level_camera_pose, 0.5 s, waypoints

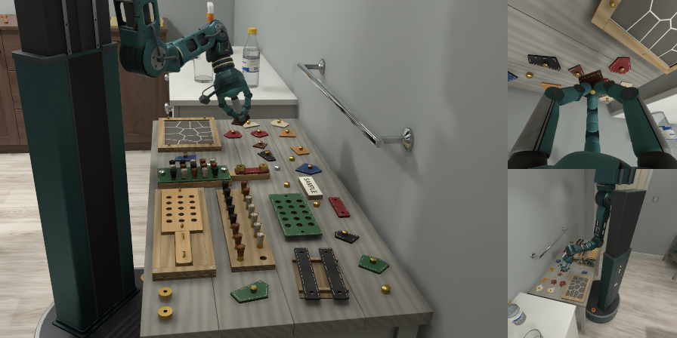R -18 474 1361, 29 90 32, -22 -26 94, 8, tips 0 -11 152, 11 6 152, -11 6 152. Base. Camera 576, 2 43 90, 100 -5 0
R496619590529590532478474594008t500500500i500500500m500500500 B500500500

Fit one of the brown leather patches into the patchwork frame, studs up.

R484620589513598517415502552000t500505497i493496496m507496496
